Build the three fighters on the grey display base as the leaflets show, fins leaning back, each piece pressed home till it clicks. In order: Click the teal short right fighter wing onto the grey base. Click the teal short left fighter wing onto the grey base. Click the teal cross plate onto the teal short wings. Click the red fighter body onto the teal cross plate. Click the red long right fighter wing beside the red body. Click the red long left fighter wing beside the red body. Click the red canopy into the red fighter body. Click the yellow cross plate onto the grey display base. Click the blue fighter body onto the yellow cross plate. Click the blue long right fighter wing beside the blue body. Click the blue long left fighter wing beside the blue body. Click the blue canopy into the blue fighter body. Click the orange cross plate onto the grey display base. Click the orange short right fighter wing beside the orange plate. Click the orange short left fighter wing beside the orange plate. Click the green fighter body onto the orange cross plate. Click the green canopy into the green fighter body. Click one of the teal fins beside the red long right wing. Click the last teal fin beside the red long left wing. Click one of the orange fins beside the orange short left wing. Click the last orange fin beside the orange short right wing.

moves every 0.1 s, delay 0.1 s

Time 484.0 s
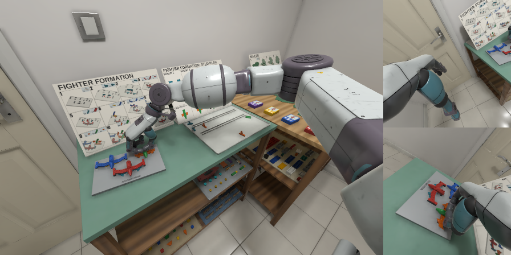C535 R452612360500600500409500458000t525551631i528568633m509554581e584536360 L380554258500600501556501417119t522514652i530370654m506370654e361541133 E466536

Rt500493502i499505502m500500511
Rm500500510
Ri499505502
Rt499496501
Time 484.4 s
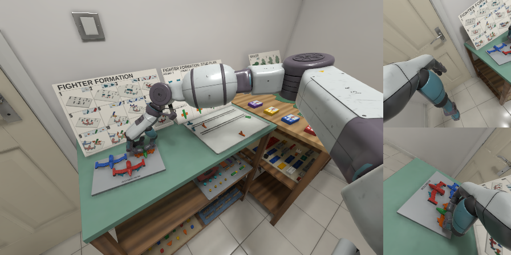C535 R453612361500600500409500458000t524546632i527570634m509554591e584535360 L380554258500600500556500417119t522514652i530370654m506370654e361540133 E466536

R500500500i499504502
R500495500t500497502i500501501
R500488500t500497502i500499500
R502482501t500500501
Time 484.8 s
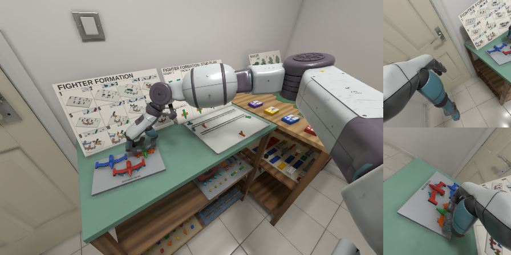C535 R453611360500600500409500458001t524543633i527574636m509554593e584535360 L380554258500600500556500417119t522514652i530370654m506370654e361540132 E466536

R508476504500502500500t500501500
R516474508499504500500t500500499i500501499e519487494
R528477515499508500500t500496499i499505499
R538484520498511499500t500492500i499508500
